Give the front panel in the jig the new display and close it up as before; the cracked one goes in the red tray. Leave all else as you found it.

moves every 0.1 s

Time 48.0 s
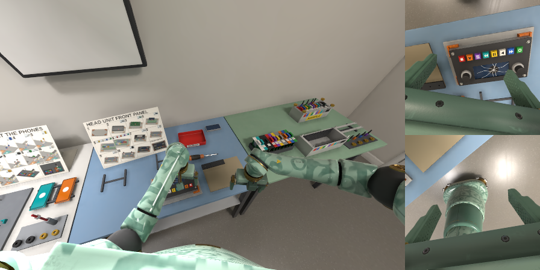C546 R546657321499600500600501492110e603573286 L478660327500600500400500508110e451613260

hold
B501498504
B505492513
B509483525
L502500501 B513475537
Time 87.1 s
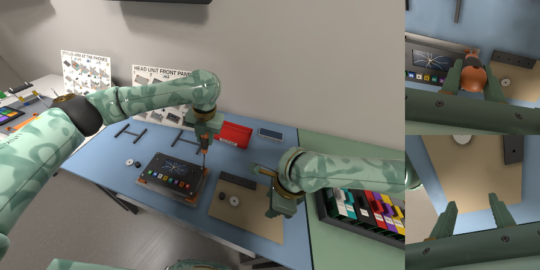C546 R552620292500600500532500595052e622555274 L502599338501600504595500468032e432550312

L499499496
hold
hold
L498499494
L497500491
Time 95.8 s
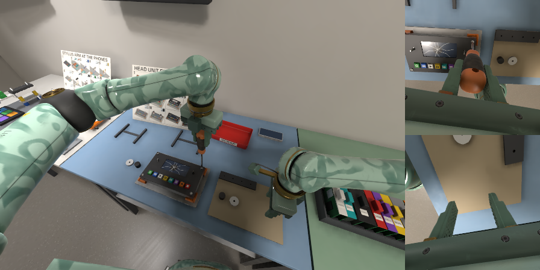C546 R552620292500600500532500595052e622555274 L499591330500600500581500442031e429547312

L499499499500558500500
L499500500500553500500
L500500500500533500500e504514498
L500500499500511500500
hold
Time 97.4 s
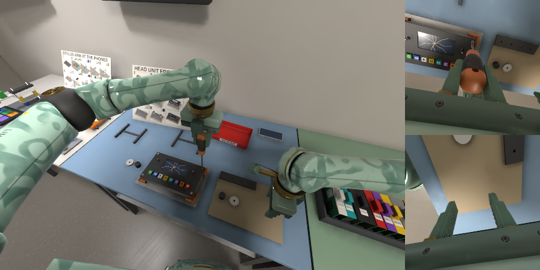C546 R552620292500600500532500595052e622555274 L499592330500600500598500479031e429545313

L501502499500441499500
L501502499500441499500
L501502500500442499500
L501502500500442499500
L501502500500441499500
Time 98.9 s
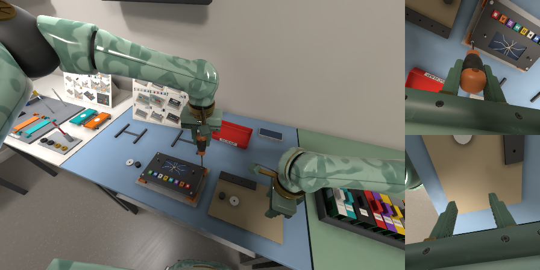C546 R553620292500600500532500595052e622555274 L499592330499600500400499500031e434513309

L500502499500445500500
L500502499500466499500
L500502499500488499500
hold
hold
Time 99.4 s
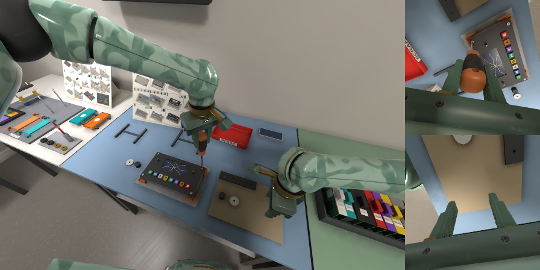C546 R552620292500600500532500595052e622555274 L499592330500600500414500449031e437508307

L500498500500505500500
L500494500500512500500
L500494500500530500500
L500497499500548500500
L500499500500556500500
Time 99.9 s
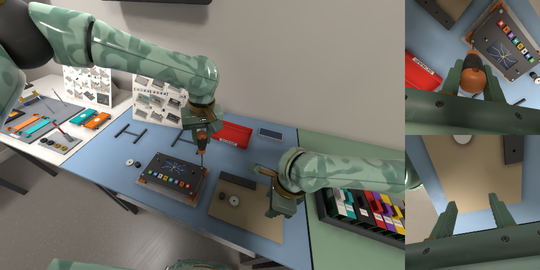C546 R552620292500600500532500595052e622555274 L499590330500600500400500491031e434512308

L500500500500557500500
L500499500500557500500
L500499500500557500500
L500500499500558500500
L500500499501558500500
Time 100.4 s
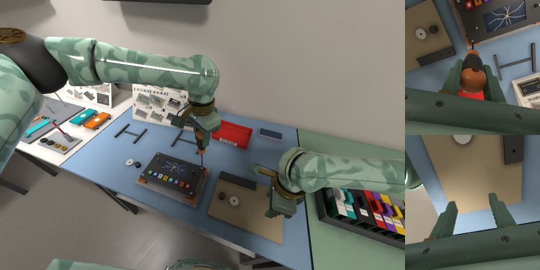C546 R552620292500600500532500595052e622555274 L499590330500600500447500585031e430523311

L500500499501557500500
L500500499500557500500
L500500500500557500500
L500500500500557500500
L500499499500557500500
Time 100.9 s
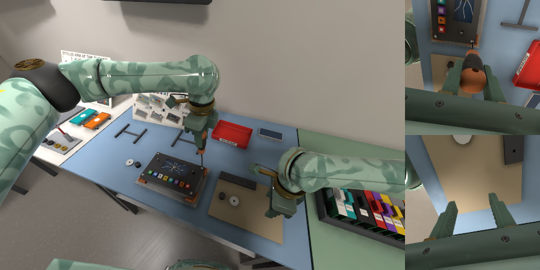C546 R552620292500600500532500595052e622555274 L499591330500600500551500586031e428534312

L500499499501558500500
L499500499501558500500
L499500499500557500500
L500500499500557500500
L500500499500558500500
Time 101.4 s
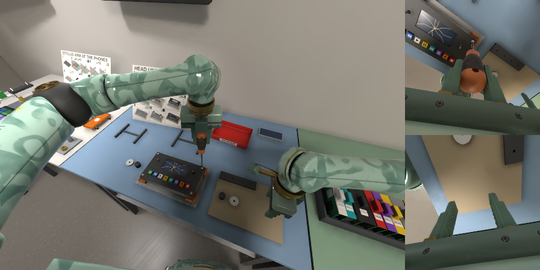C546 R552620292500600500532500595052e622555274 L499590330500600499600500493031e429544312

L499500500501558500500
L500499500500558499500e504522498
L500499499500558500500
L500500499500553500500
L500500500501532500500
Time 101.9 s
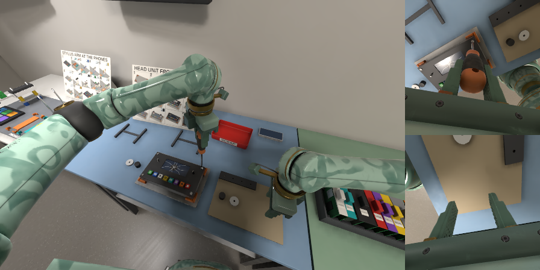C546 R552620292500600500532500595052e622555274 L499590330500600500541500409031e431554311

L499500499500511500500
hold
L500499500
hold
hold
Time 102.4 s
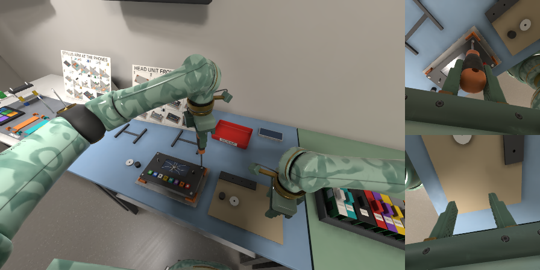C546 R552620292500600500532500595052e622555274 L499590330500600499532500405031e431555311

L501500499
L502502499
L501504499
L500505499500496500500
L500504499500475500500
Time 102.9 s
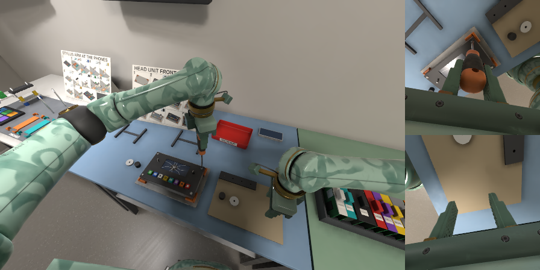C546 R552620292500600500532500595052e622555274 L499592330500600500539500408031e432556311

L501503499500453500500e495491501
L501502500500444500500
L501502500500441500500
L500502500500440499500
L500502500500441499500
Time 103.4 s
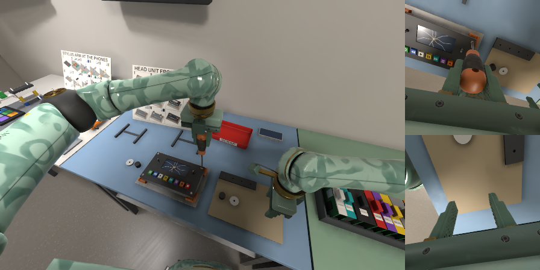C546 R552620292500600500532500595052e622555274 L499592330500600500600500490031e430547313

L501502500500441499500
L501502499500441500500e499486501
L501502499500441499500
L501502500500442499500
L501502500500441499500
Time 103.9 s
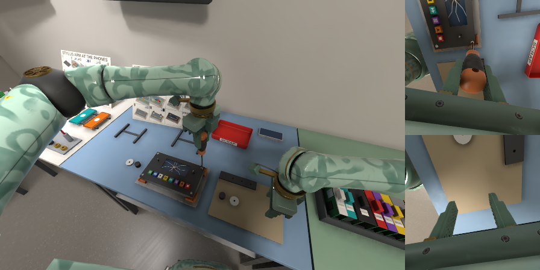C546 R553620292500600500532500595052e622555274 L499592330499600500553500585031e429536313

L501502500500440499500
L501502500500441499500
L501502500500441499500
L500502500500441499500
L500502500500441499500
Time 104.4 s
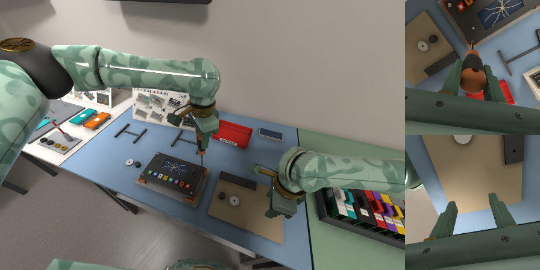C546 R552620292500600500532500595052e622555274 L499592330499600500446500584031e430525312

L501502499500441499500
L501502499500441499500
L500502499500441499500
L500502499500442499500
L501502499500441499500
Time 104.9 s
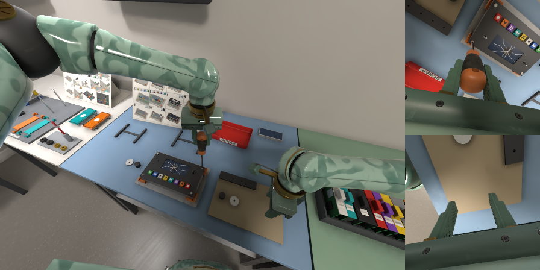C546 R552620292500600500532500595052e622555274 L499592330499600500401499489031e433514309

L501502499500445499500
L501502499500466499500
hold
L500502500499498499500
hold
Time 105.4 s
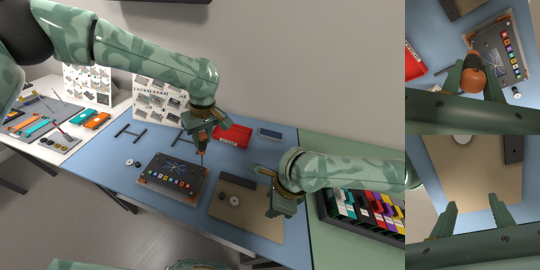C546 R552620292500600500532500595052e622555274 L499592330499600500414499449031e436509308

hold
L500498499500504499500
L500494499500511499500
L500493499500530499500
L499497499500548500500
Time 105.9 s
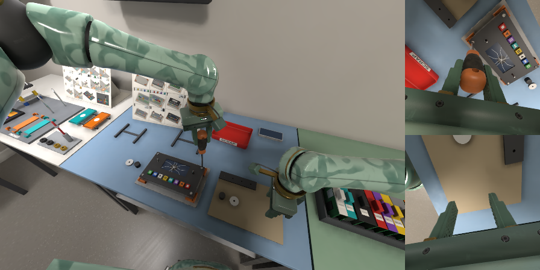C546 R552620292500600500532500595052e622555274 L499590330500600500402500480031e434511308

L500500500500555500500
L500500501501557500500
L500499500501558500500
L500499499501558500500
L500500500500557500500
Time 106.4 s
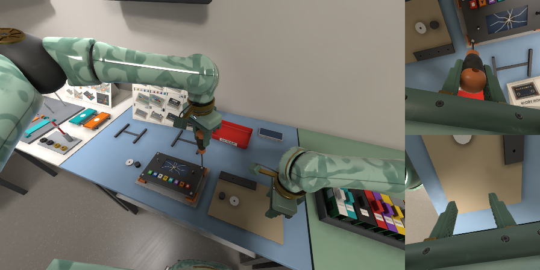C546 R552620292500600500532500595052e622555274 L499590330500600500438500578031e430522311

L500500500500557500500
L501500499501558500500
L501500499501557500500
L500500499501557500500
L499500499500557500500
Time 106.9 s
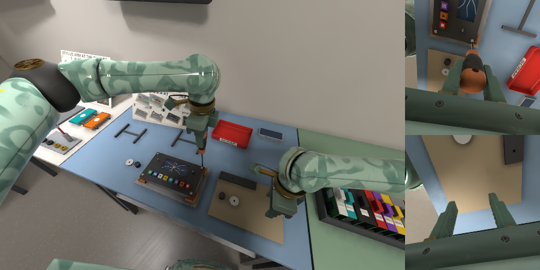C546 R552620292500600500532500595052e622555274 L499590330500600500541500591031e428533312

L500499499500558500500
L500499500501558500500
L500500499501557500500
L500500499500557500500
L500500500500557500500
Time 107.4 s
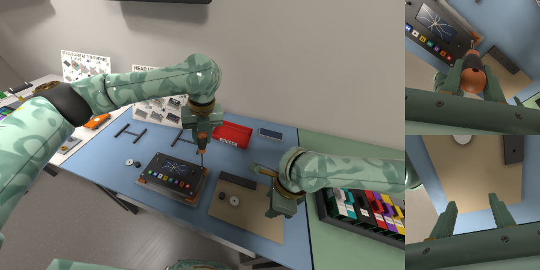C546 R552620292500600500532500595052e622555274 L499590330500600499600500504031e429543313

L500500499501558500500e504522498
L500499499501557500500
L500499499500557500500
L500500499500557500500
L500501500500553500500
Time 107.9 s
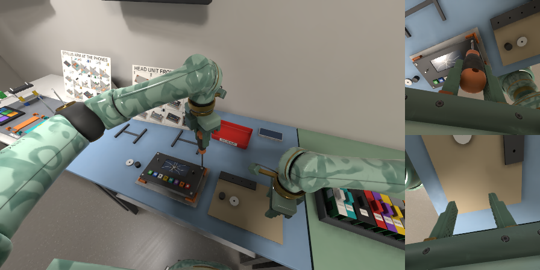C546 R552620292500600500532500595052e622555274 L499590330500600500550500413031e431554312

L500504500500534500500e504517497
L500506499500507500500e502512497
L500505499500477500500
L500503499500453500500
L500502500500443500500
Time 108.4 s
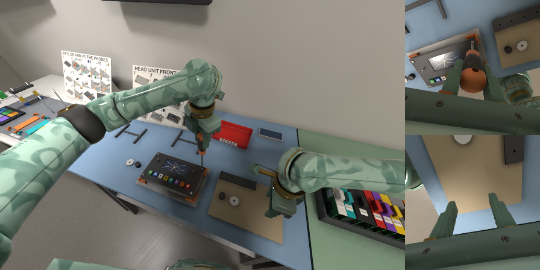C546 R553620292500600500532500595052e622555274 L499592330500600500572500430031e432555312

L501502500500441500500e495484503
L501502500500441500500
L500502499500441499500
L500502499500440499500
L501502500499441499500
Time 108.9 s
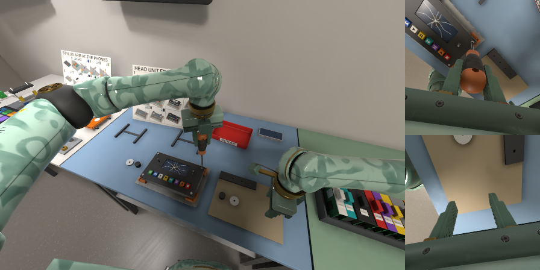C546 R553620292500600500532500595052e622555274 L499592330500600501594500534031e429544313

L501502500499441499500
L501502500499440499500
L501502499500441499500e500486500
L501502499500441499500
L501502500500441499500
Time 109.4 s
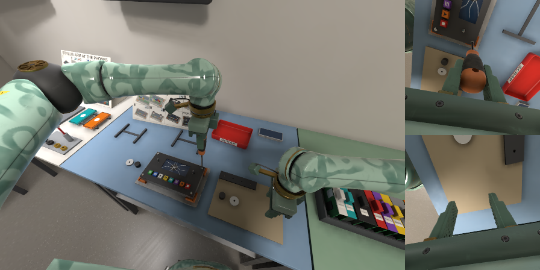C546 R552620292500600500532500595052e622555274 L499592330499600500510500599031e429534313

L501502500499440499500
L501502500500441499500
L501502500500441499500
L501502500500441499500
L501502499500440499500
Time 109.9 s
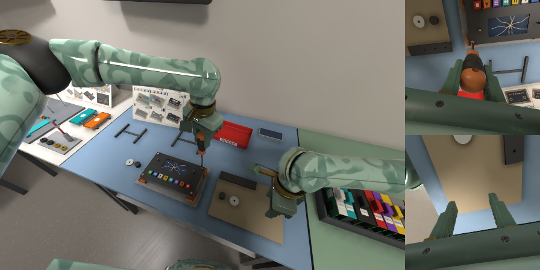C546 R553620292500600500532500595052e622555274 L499592330499600500415499553031e431523311

L500502499500441499500
L500502499500441499500
L501502499500441499500
L501502499500445499500
L501502500500466499500
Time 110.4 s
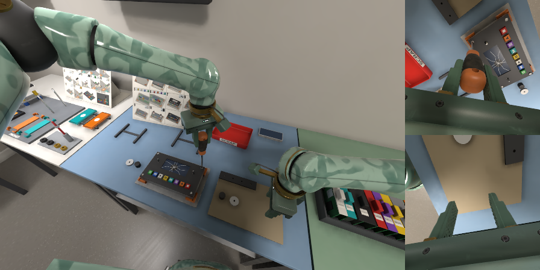C546 R552620292500600500532500595052e622555274 L499592330499600501411499453031e435512309

hold
L500502500
L500502500500499499500
hold
hold
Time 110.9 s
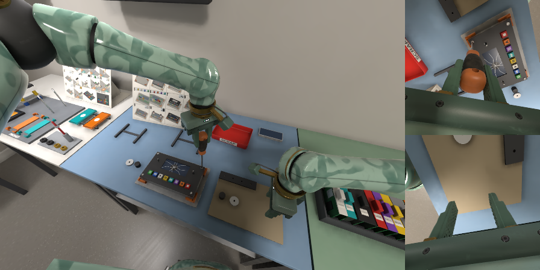C546 R552620292500600500532500595052e622555274 L499592330499600500414499449031e435511308

L500498499500504499500
L499494500500511499500
L499493500500529499500
L499496500500548500500
L500499500500557500500
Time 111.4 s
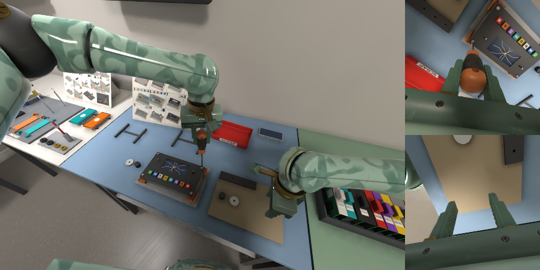C546 R552620292500600500532500595052e622555274 L499590330500600500400500502031e432514309

L501500500500557500500
L501500500500557500500
L500500499500557500500
L500500499501558500500
L500500500501558500500
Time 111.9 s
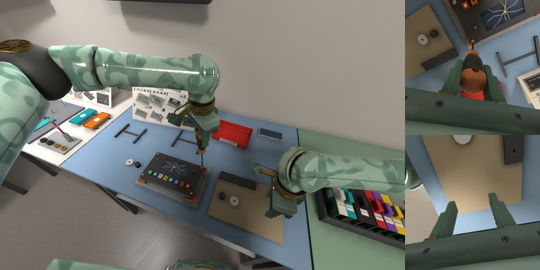C546 R552620292500600500532500595052e622555274 L499590330500600500457500590031e429526312

L500500500500557500500
L500500499500556500500
L500499499501558500500
L500499499501558500500
L500500499500557500500
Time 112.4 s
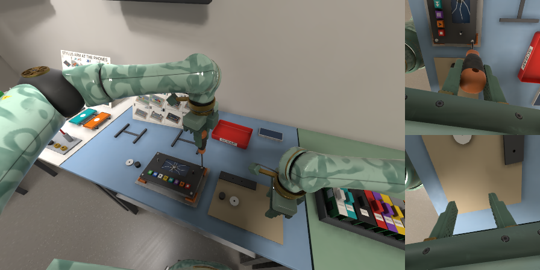C546 R552620292500600500532500595052e622555274 L499590330500600500560500580031e429536313

L500500500500557500500
L500500500501557500500
L500500499501557500500e503522499
L500499499500558500500
L500499499500558500500
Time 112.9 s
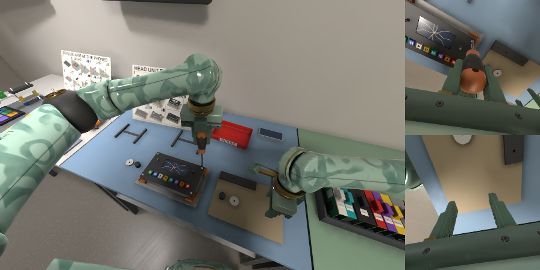C546 R552620292500600500532500595052e622555274 L499590330500600500598500482031e430547312

L500500499500558500500
L500500499500557500500e506521497
L500500500501557500500
L500500500501554499500e503512498
L500503499500533500500
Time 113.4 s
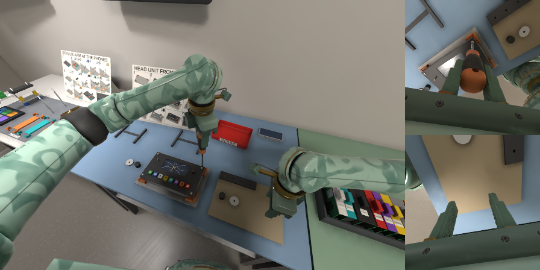C546 R552620292500600500532500595052e622555274 L499590330500600500535500406031e432557311

L499506499500507500500
L500505500500476500500
L501503500500453500500
L501502500500443500500
L501502499500441500500e495485502
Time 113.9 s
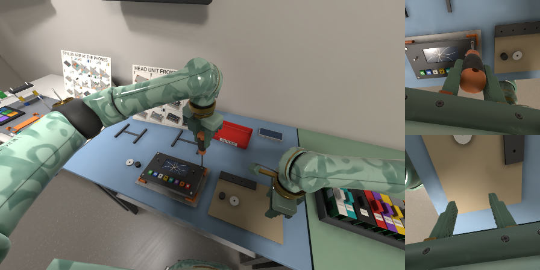C546 R553620292500600500532500595052e622555274 L499592330499600500586501448031e431552312

L500502499500440499500
L500502500500441499500
L501502500499442499500e497486501
L501502500499442500500
L501502499500441500500e497486500
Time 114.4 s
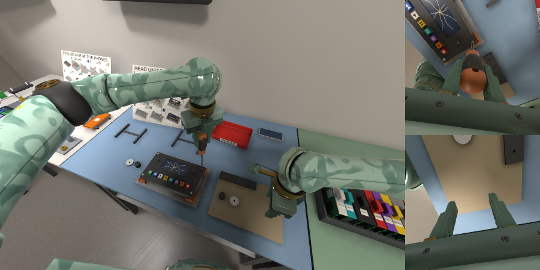C546 R552620292500600500532500595052e622555274 L499592330499600500584501554031e429542313

L501502499500440499500
L501502499500441499500
L501502500500441499500
L501502500500441499500
L501502500500441499500
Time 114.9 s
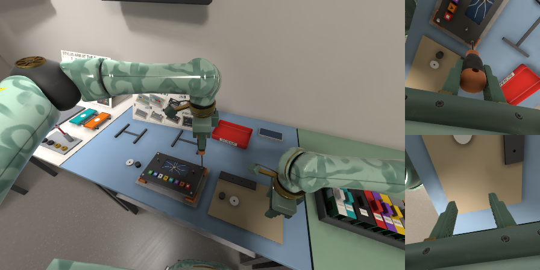C546 R552620292500600500532500595052e622555274 L499592330499600500488500599031e429532313

L501502500500440499500
L501502499500441499500
L501502499500441499500
L501502499500441499500
L501502499500441499500
